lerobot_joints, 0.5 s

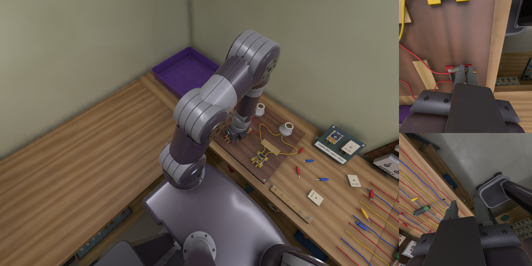R joints 70 19 11 110 0 40 46, 187 -530 172, 0 0 -100, -90 43 0, 40. L joints -1 26 29 116 -2 8 -102, 356 185 28, 0 1 -100, -97 26 0, 8. Torso joints 700. Base. Camera -13 45 743, 34 34 -88, 71 -70 0
{"right_j1.pos": 69.5, "right_j2.pos": 19.0, "right_j3.pos": 10.7, "right_j4.pos": 109.9, "right_j5.pos": -0.4, "right_j6.pos": 40.2, "right_j7.pos": 46.4, "right_grip.pos": 42, "left_j1.pos": -0.7, "left_j2.pos": 25.9, "left_j3.pos": 29.4, "left_j4.pos": 116.1, "left_j5.pos": -1.9, "left_j6.pos": 8.4, "left_j7.pos": -102.4, "left_grip.pos": 9, "t1.pos": 699.8, "forward.pos": 0.0, "left.pos": 0.0, "turn_left.pos": 0.0}

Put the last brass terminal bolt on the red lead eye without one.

{"right_j1.pos": 69.5, "right_j2.pos": 19.1, "right_j3.pos": 10.7, "right_j4.pos": 109.9, "right_j5.pos": -0.5, "right_j6.pos": 40.2, "right_j7.pos": 46.5, "right_grip.pos": 42, "left_j1.pos": -0.8, "left_j2.pos": 26.0, "left_j3.pos": 29.5, "left_j4.pos": 115.9, "left_j5.pos": -2.5, "left_j6.pos": 8.4, "left_j7.pos": -101.7, "left_grip.pos": 24, "t1.pos": 699.8, "forward.pos": 0.0, "left.pos": 0.1, "turn_left.pos": 0.0}
